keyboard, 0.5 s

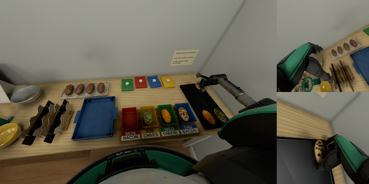R 528 582 530, 1 100 0, 43 0 90, 46, tips 15 4 125, 15 87 125, 7 43 67, -10 40 60, -21 39 54. L -483 125 271, 0 100 -1, 21 -1 -98, 96, tips 15 12 123, 21 -106 124, 4 -106 125, -13 -107 122, -28 -104 102. Base. Head -12 50. Camera 609, 0 77 63, 100 0 0

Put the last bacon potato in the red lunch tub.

R> a1 r14 s1 x15 middle 0 1 -3 ring -1 2 -2 little 0 1 -1
